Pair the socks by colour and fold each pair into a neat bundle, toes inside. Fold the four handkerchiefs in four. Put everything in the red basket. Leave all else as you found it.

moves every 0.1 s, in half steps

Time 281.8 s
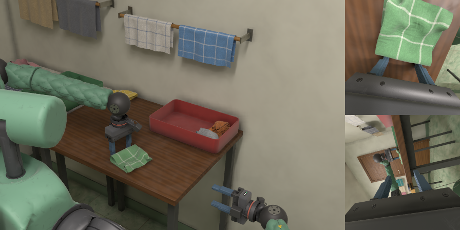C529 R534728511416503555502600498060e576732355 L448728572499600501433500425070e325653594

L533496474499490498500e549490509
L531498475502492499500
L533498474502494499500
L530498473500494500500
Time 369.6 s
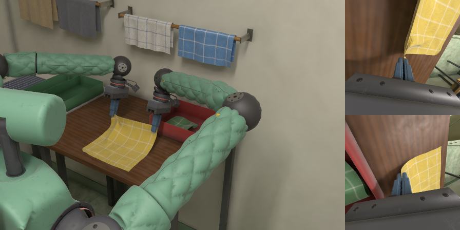C529 R480713590481594471449466421002e547637493 L433713621482594472450467420002e324646592

R488484469516500488500 L487482468518500497500
R483482463521500488500e504462478 L481480460522502496500
R483484460522500486500 L480482458524502495500
R483488460524500485500 L481486457525502494500e468492486
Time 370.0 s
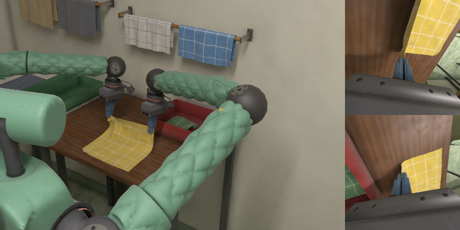C529 R476711583490598485446482418002e549627487 L429710613485598487448481417002e316644589

R483492460524500485500 L482490458524500495500e469494488
R482494461522500486500 L482496458522500496500e470500489
R482498458522500486500 L480500458519502496500e473504490
R481502457523500484500 L478500456519502496500e470506489
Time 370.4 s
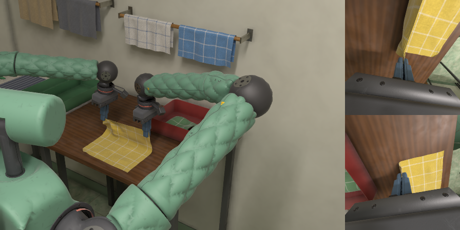C529 R473710575501600502445502416002e549618480 L425709605488599503447496415002e307642585

R480502455523500484500 L477500455518502494500e469504488
R478502456524500485500 L479502454518502494500
R480504458524500485500 L479504454516504495500
R482504461524500485500 L481504457518504497500
